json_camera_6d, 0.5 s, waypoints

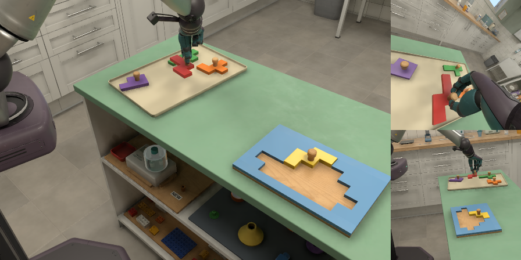R -26 -231 1183, 4 77 63, -5 -63 77, 15, tips 15 31 124, 24 62 125, 6 61 125, -10 42 56, -22 41 51. Base. Camera 676, -4 -77 -63
{"arm": {"position": [-0.026, -0.231, 1.183], "rotation": [-0.998, 0.067, -0.015, -0.054, -0.633, 0.773], "gripper": 0.015, "thumb": [0.015, 0.031, 0.124], "index": [0.024, 0.062, 0.125], "middle": [0.006, 0.061, 0.125], "ring": [-0.010, 0.042, 0.056], "little": [-0.022, 0.041, 0.051]}, "base": [0.000, 0.000, 0.000]}

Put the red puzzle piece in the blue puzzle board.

{"arm": {"position": [0.015, -0.179, 1.112], "rotation": [-0.841, -0.317, 0.439, 0.540, -0.551, 0.637], "gripper": 0.001, "thumb": [0.016, 0.042, 0.121], "index": [0.023, 0.055, 0.123], "middle": [0.006, 0.057, 0.123], "ring": [-0.011, 0.043, 0.055], "little": [-0.021, 0.041, 0.051]}, "base": [0.000, 0.000, 0.000]}
